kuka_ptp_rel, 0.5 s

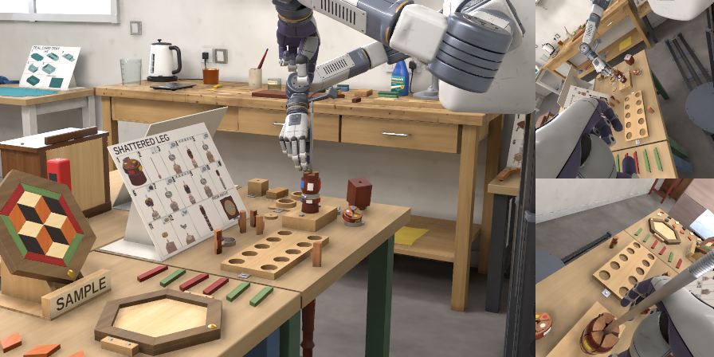R joints 62 65 -85 89 115 -62 -69, 457 -310 154, -17 -4 -98, 13 99 -6, 58, tips 10 2 124, 21 83 126, 4 67 125, -10 42 60, -21 40 54. L joints 59 79 -39 109 -56 92 123, 400 330 435, 0 0 -100, 3 100 0, 23, tips 16 -21 107, 17 -73 108, 6 -44 74, -10 -40 66, -21 -39 59. Torso joints 818. Base. Camera 280 1686 587, 14 -96 -23, -99 -14 0

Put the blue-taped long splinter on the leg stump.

R: PTP_REL {A1 6.42, A2 4.06, A3 3.57, A4 6.69, A5 -0.87, A6 -2.80, A7 11.68}
R: GRIP(57.9)
L: PTP_REL {A1 0.01, A2 0.09, A3 0.04, A4 0.15, A5 0.06, A6 -0.05, A7 0.06}
L: GRIP(22.6)
